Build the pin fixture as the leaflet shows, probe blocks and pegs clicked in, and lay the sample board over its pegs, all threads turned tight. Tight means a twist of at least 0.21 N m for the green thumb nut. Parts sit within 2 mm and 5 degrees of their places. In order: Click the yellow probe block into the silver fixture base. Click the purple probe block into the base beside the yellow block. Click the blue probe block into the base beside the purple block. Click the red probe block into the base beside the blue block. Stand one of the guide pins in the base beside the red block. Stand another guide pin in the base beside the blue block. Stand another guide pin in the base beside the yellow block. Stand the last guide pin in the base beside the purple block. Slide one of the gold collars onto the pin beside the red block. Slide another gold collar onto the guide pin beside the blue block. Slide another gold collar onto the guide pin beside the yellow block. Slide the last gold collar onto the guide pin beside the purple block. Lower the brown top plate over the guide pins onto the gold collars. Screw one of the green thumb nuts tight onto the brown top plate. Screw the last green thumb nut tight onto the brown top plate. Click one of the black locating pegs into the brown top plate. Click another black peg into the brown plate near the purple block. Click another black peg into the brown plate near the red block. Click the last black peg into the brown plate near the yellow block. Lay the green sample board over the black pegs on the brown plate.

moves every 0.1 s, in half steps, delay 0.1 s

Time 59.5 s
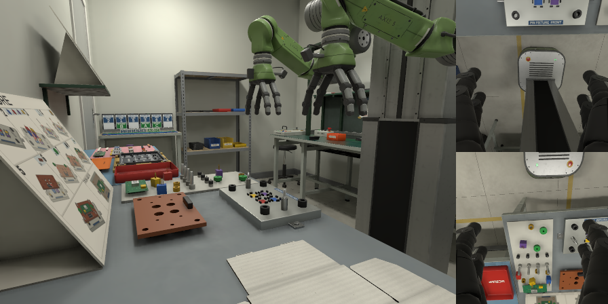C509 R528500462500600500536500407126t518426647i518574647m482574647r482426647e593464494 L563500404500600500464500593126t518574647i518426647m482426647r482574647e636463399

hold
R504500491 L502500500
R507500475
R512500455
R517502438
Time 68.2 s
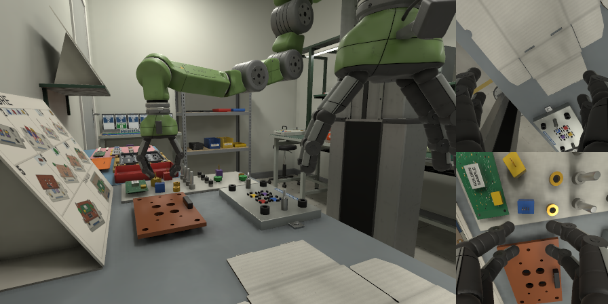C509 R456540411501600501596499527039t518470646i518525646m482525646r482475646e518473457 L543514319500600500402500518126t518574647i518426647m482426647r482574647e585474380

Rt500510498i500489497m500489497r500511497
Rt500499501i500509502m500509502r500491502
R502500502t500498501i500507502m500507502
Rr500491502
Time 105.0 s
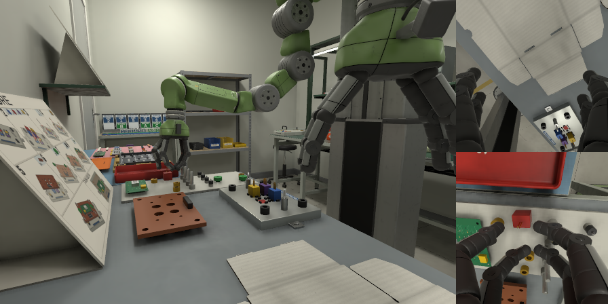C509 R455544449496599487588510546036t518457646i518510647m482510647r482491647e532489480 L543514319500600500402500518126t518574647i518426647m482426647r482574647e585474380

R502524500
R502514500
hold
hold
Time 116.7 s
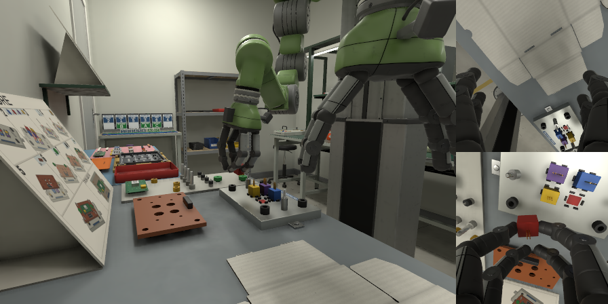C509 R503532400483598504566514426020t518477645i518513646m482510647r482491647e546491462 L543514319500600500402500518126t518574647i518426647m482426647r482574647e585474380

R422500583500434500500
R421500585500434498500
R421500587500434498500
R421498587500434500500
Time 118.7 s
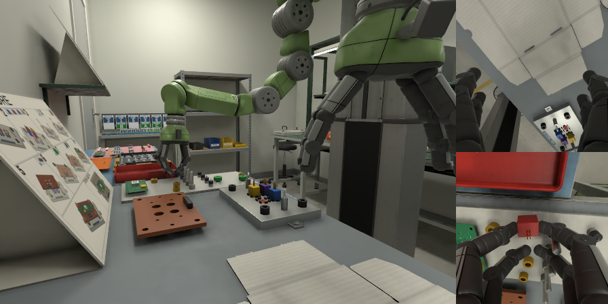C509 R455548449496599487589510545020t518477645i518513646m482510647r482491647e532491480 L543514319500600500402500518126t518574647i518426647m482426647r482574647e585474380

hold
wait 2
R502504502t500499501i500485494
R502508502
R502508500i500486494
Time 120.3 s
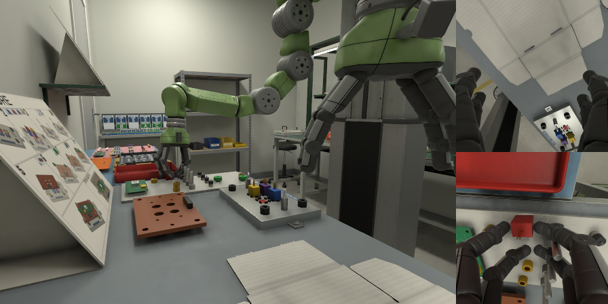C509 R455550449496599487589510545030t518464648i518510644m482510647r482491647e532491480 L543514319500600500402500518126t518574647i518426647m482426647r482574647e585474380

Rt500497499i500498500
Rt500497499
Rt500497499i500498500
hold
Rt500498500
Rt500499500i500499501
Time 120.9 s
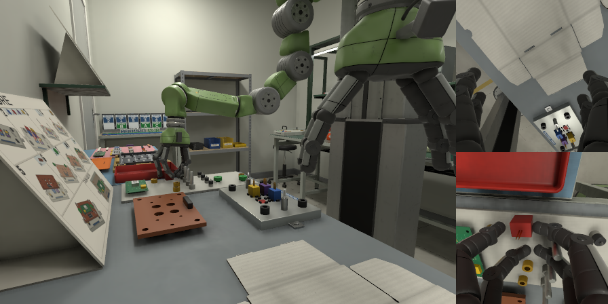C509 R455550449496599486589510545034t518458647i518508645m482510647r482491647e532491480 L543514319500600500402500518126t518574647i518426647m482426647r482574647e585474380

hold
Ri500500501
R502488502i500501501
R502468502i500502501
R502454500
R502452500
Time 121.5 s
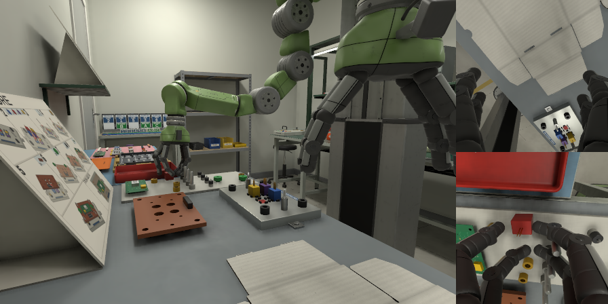C509 R456546449496599486589510545036t518457647i518509646m482510647r482491647e532490480 L543514319500600500402500518126t518574647i518426647m482426647r482574647e585474380

R502464500
hold
hold
hold
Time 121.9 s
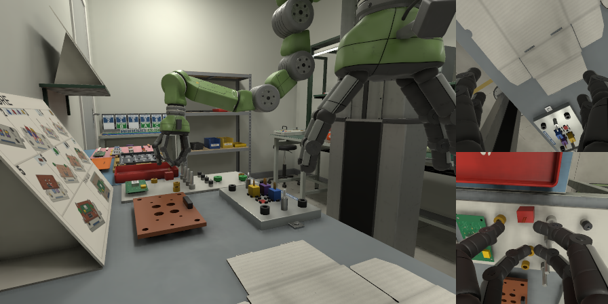C509 R456540449495599486589510545036t518457647i518510646m482510647r482491647e532489480 L543514319500600500402500518126t518574647i518426647m482426647r482574647e585474380

hold
R500500502500498500500t500503500i500516501m500516500r500484500
R500502502t500508500
R502504502500498500500t500512500i500513500
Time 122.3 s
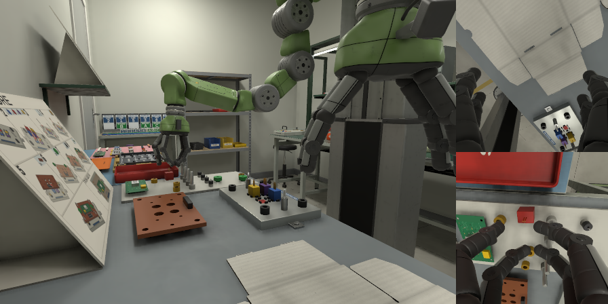C509 R455540449496599486588510546042t518459647i518517647m482516647r482484647e531489480 L543514319500600500402500518126t518574647i518426647m482426647r482574647e585474380

Rt500512500
Rt500502500i500497499m500497499r500503499
Rt500511497i500480493m500480493r500520493
Rt500504500i500501500m500501500r500499500
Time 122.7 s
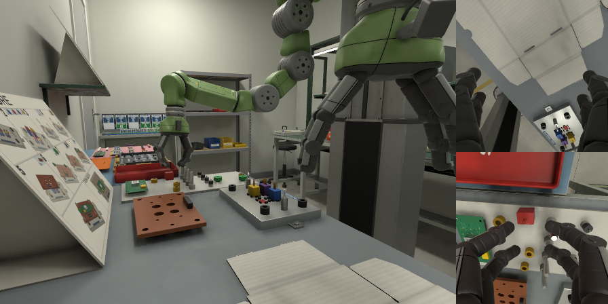C509 R455541449496599487588510546038t518470647i518524646m482524646r482476646e531489480 L543514319500600500402500518126t518574647i518426647m482426647r482574647e585474380

Rt500511498i500493498m500493498r500507498
Rt500499501i500512503m500511503r500488503
Ri500508502m500508502
hold
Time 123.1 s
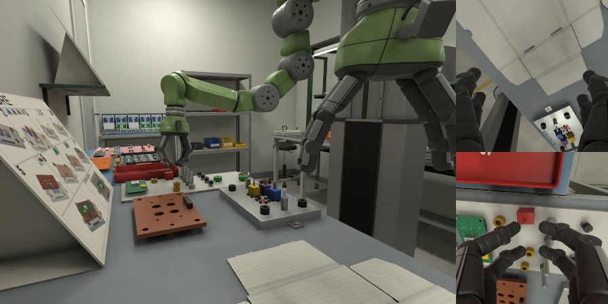C509 R455541449496599487588510546023t518479645i518517645m482517645r482483645e531489480 L543514319500600500402500518126t518574647i518426647m482426647r482574647e585474380

hold
R505498503500502500500
R507498506
R507498506
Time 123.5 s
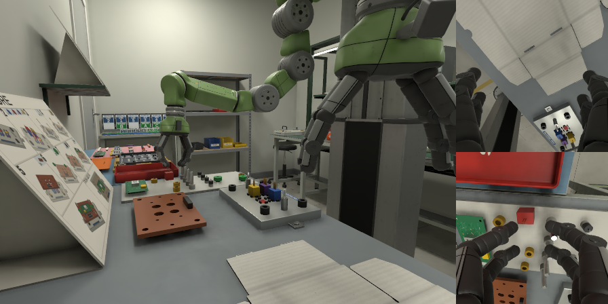C509 R456541449496599487588510546034t518475646i518525647m482525647r482475646e532489480 L543514319500600500402500518126t518574647i518426647m482426647r482574647e585474380

hold
hold
hold
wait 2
R502500500t500487500i500491500m500491500r500509500
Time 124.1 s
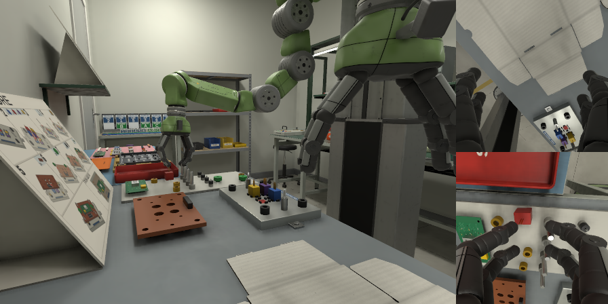C509 R456541450496599487588510546034t518475646i518525647m482525647r482475646e532489480 L543514319500600500402500518126t518574647i518426647m482426647r482574647e585474380

Rt500482500i500489501m500490501r500510501
Ri500489500m500489500r500510501
Rt500493500i500490500m500490500r500510500
Rm500493499
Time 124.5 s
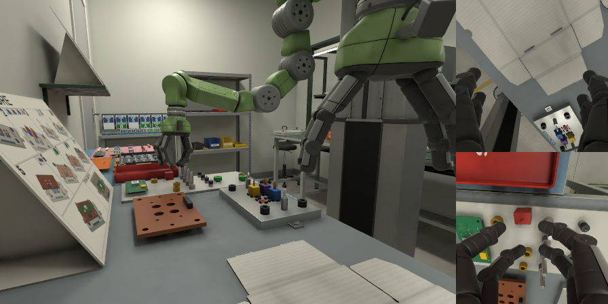C509 R456541450496599487588510546041t518458646i518515647m482515647r482484647e532489480 L543514319500600500402500518126t518574647i518426647m482426647r482574647e585474380

hold
hold
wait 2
R502510500
R502522500
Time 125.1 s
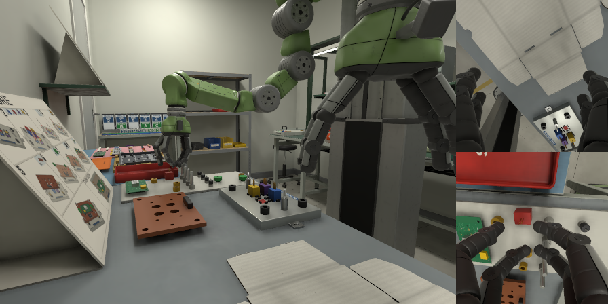C509 R456541450496599487588510546036t518457647i518509647m482510646r482490647e532489480 L543514319500600500402500518126t518574647i518426647m482426647r482574647e585474380

R502528500500502500500
R500528502
R500528502
R502524502
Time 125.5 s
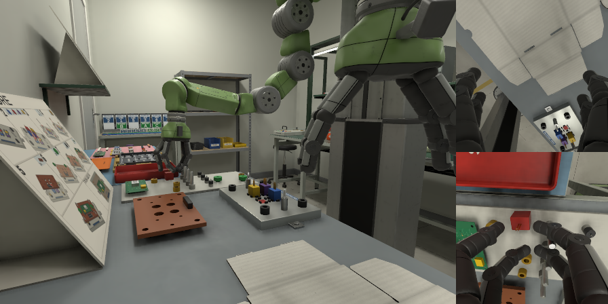C509 R456546450496599487589510545036t518457647i518509647m482510646r482490647e532491480 L543514319500600500402500518126t518574647i518426647m482426647r482574647e585474380

R502514500
hold
hold
hold
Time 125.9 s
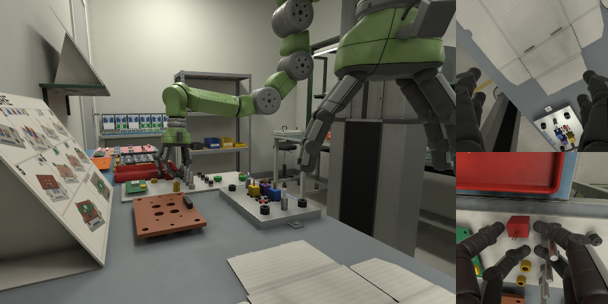C509 R456550450496599487589510545036t518457647i518509647m482510646r482490647e533491480 L543514319500600500402500518126t518574647i518426647m482426647r482574647e585474380

hold
Rt500517500i500491495
hold
hold
Rt500512499i500493495
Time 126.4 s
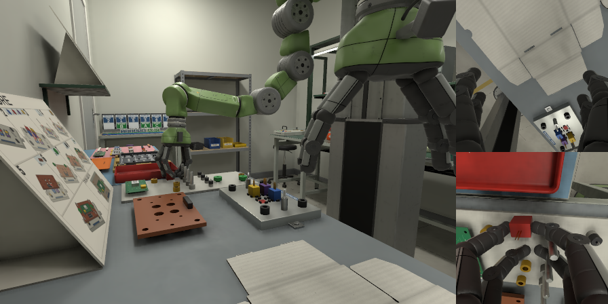C509 R456550450496599487589510545022t518468647i518506645m482510646r482490647e533491480 L543514319500600500402500518126t518574647i518426647m482426647r482574647e585474380

Rt500516497i500489493
Rt500520496i500486492
Rt500521494i500482490
Rt500522493i500482491
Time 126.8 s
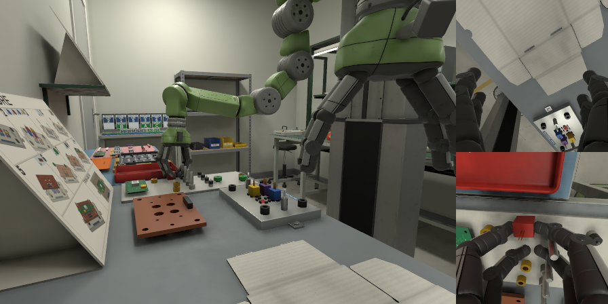C509 R456550449496599487589510545020t518473648i518509645m482510646r482490647e533491480 L543514319500600500402500518126t518574647i518426647m482426647r482574647e585474380

Rt500521492i500482491
hold
hold
R502486502
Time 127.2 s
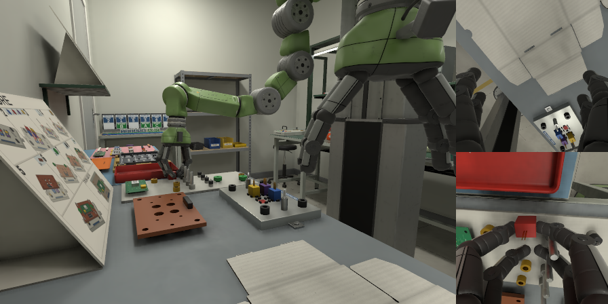C509 R456550449496599487589510545020t518475647i518511645m482510646r482490647e533491480 L543514319500600500402500518126t518574647i518426647m482426647r482574647e585474380

R502470502
R502458500
R505452497
R517440487
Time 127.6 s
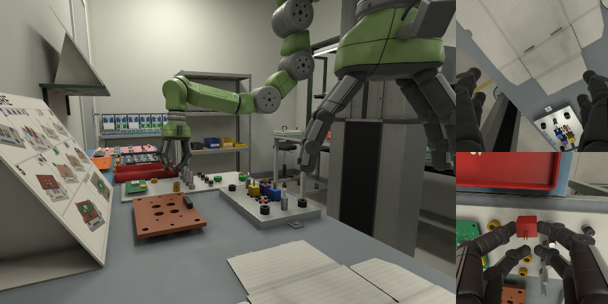C509 R456544449496599487589510545020t518476646i518512646m482510646r482490647e533490480 L543514319500600500402500518126t518574647i518426647m482426647r482574647e585474380

R528432476500504500500
R542446460500524500500
R551466448498544500500
R564484432498556502500
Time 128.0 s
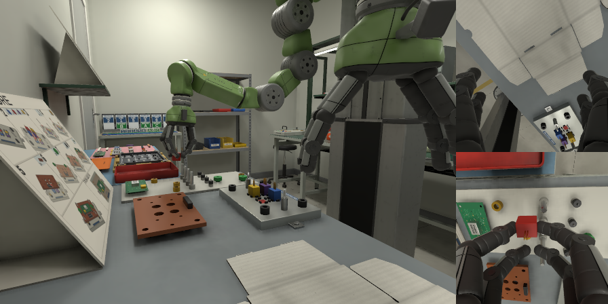C509 R463532443494599487593511535020t518476646i518512646m482510646r482490647e535488479 L543514319500600500402500518126t518574647i518426647m482426647r482574647e585474380

R575494423500560502500
R582502418500560502500
R580502418500560502500
R580502418498560500500
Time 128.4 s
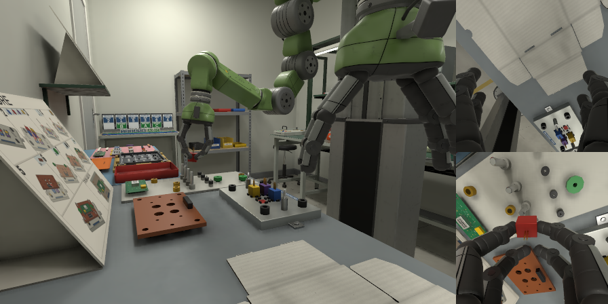C509 R480531425486599492598513488020t518476646i518512646m482510646r482490647e545492477 L543514319500600500402500518126t518574647i518426647m482426647r482574647e585474380

R578500417498560500500
R578500419500558500500
R577500421500558502500
R577500423500558502500
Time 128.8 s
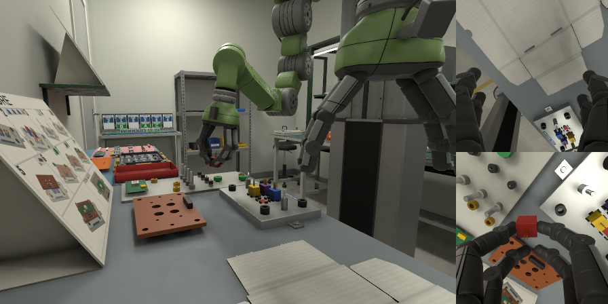C509 R493531410483598498587514454020t518476646i518512646m482510646r482490647e546493473 L543514319500600500402500518126t518574647i518426647m482426647r482574647e585474380

R574502424500560500500
R572502428500562500500
R566504433500564500500
R558512443500554500500
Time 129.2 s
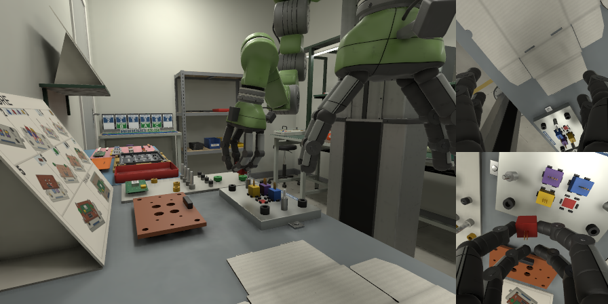C509 R508532395482598507559516421020t518476646i518512646m482510646r482490647e547491462 L543514319500600500402500518126t518574647i518426647m482426647r482574647e585474380

R549524454500542500500
R538542468498524500500
R525550479
R514546493
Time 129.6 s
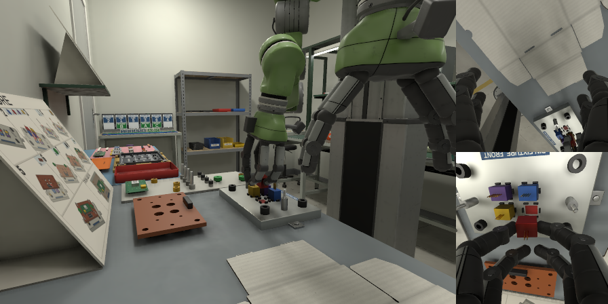C509 R518540385484598512537517409020t518476646i518512646m482510646r482490647e548491451 L543514319500600500402500518126t518574647i518426647m482426647r482574647e585474380

R504534501
R502518502
R499506504
hold
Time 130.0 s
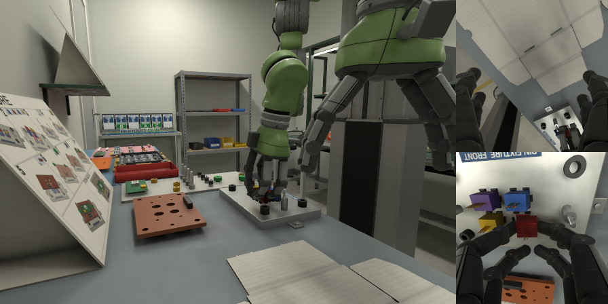C509 R519545385484598511537516409020t518476646i518512646m482510646r482490647e548492452 L543514319500600500402500518126t518574647i518426647m482426647r482574647e585474380

hold
hold
R500500502500504500500
R499502504500510500500
R499508504
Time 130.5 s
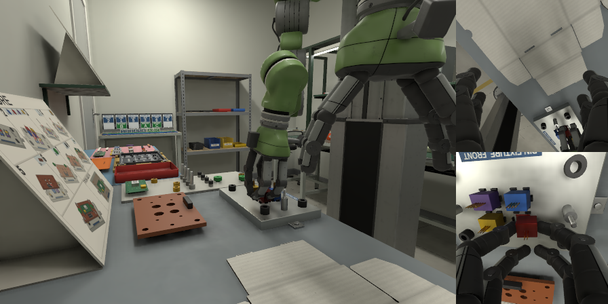C509 R519545385484598511537516408020t518476646i518512646m482510646r482490647e548492452 L543514319500600500402500518126t518574647i518426647m482426647r482574647e585474380

R502512502
R502510502
R501510504
hold
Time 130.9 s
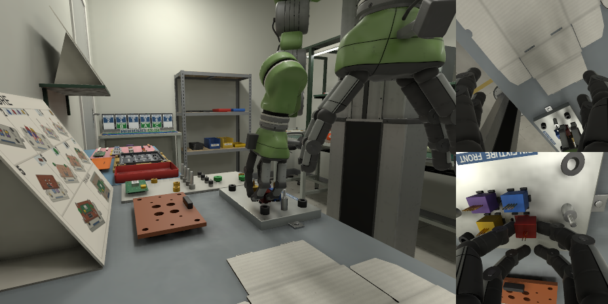C509 R518546385485598512533516407020t518475646i518511645m482510646r482490647e548492452 L543514319500600500402500518126t518574647i518426647m482426647r482574647e585474380

hold
hold
R501498504
R501490504
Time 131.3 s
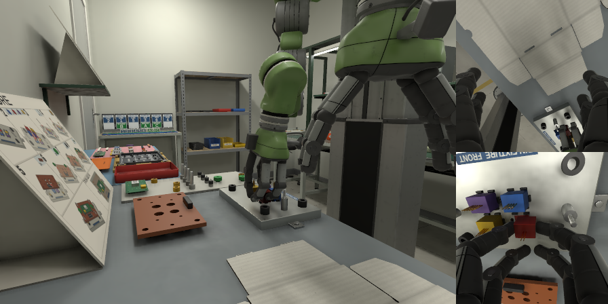C509 R518546385485598512533516407020t518475646i518510644m482510646r482490647e548492452 L543514319500600500402500518126t518574647i518426647m482426647r482574647e585474379

hold
R502496502
hold
hold
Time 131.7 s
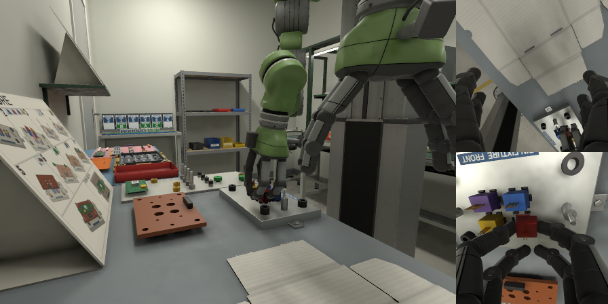C509 R518545385485598512533516407020t518476646i518512646m482510646r482490647e548492452 L543514319500600500402500518126t518574647i518426647m482426647r482574647e585474380

hold
hold
hold
R502508502500502500500
R502514502
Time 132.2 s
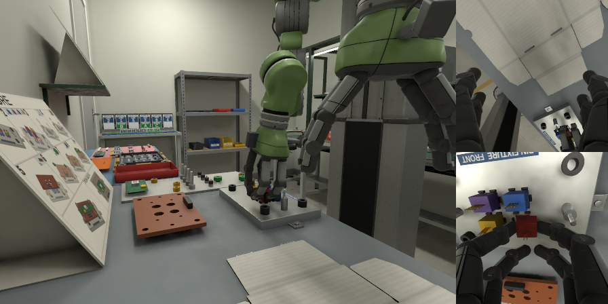C509 R518545385485598512533516407020t518476646i518512646m482510646r482490647e548492452 L543514319500600500402500518126t518574647i518426647m482426647r482574647e585474380

hold
hold
hold
hold
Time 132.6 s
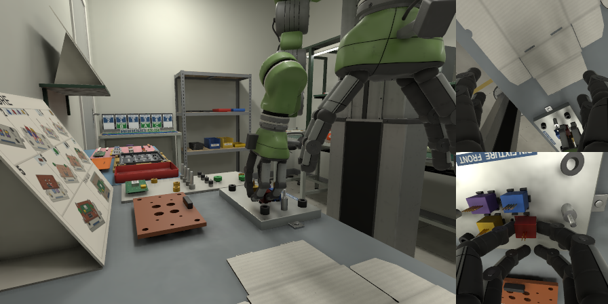C509 R518546385485598512533516407020t518475646i518511645m482510646r482490647e548492451 L543514319500600500402500518126t518574647i518426647m482426647r482574647e585474379

R501508504
hold
hold
R501498504
